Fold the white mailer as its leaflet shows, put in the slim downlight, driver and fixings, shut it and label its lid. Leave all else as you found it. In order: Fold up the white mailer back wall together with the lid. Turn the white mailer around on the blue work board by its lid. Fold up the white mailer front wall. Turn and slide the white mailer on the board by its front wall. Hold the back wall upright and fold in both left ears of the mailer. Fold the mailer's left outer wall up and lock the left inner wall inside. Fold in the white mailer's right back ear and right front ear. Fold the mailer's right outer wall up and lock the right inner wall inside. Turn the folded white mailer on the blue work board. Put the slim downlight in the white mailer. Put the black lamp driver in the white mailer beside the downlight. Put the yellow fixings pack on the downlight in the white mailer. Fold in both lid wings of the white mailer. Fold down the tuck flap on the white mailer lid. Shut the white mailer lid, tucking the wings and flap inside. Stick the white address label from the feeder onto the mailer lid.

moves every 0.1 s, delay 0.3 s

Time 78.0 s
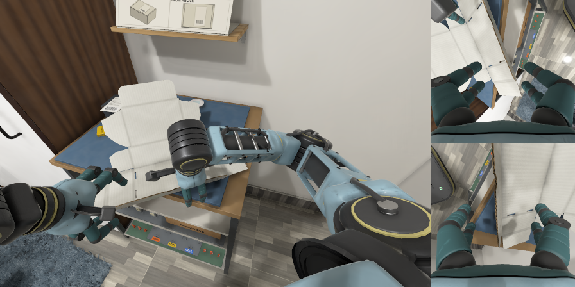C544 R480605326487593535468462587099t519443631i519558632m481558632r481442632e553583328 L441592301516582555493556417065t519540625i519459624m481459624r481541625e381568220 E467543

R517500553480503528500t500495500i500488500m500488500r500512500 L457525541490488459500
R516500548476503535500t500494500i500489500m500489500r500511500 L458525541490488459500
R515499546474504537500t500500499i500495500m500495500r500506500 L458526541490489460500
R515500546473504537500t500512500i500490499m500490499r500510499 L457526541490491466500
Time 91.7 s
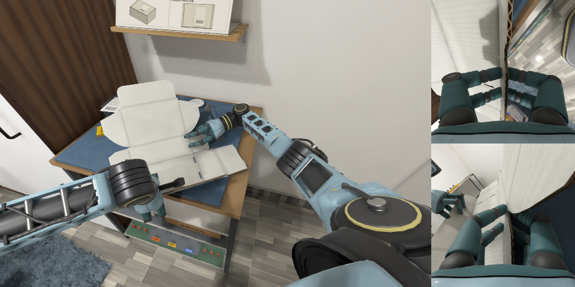C544 R473615373411524460475548584000t519501628i519513630m481508629r481496629e551590325 L453621318487591539532541415000t519506607i519494607m481494607r481506607e400563251 E467543

R502501493511499501500
R503502493512499501500
R503502493512498501500
R503503493512498500500
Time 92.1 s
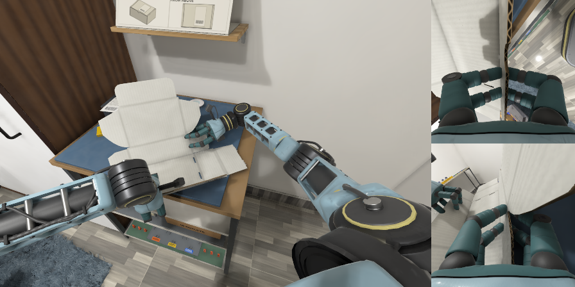C544 R474614372411527463474537589000t519501628i519513630m481508629r481496629e556591324 L453621318486591539532541415000t519506607i519494607m481494607r481506607e400563251 E467543

R502504494511498500500
R502504493511498500500
R503504493511499500500t499521485r500536469
R503504493511499499500
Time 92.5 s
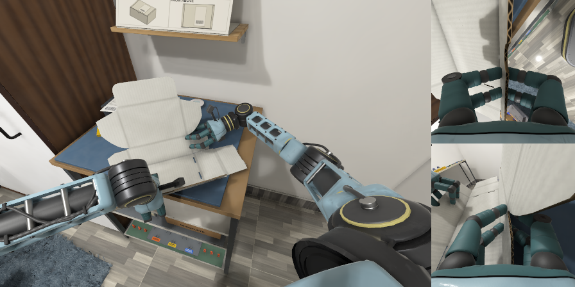C544 R474613370410529466473524593000t519501628i519513630m481508629r481496630e560592322 L453621318487591539532541415000t519506607i519494607m481493607r481506607e400563251 E467543

R502505495508499499500
Re503497501
hold
hold
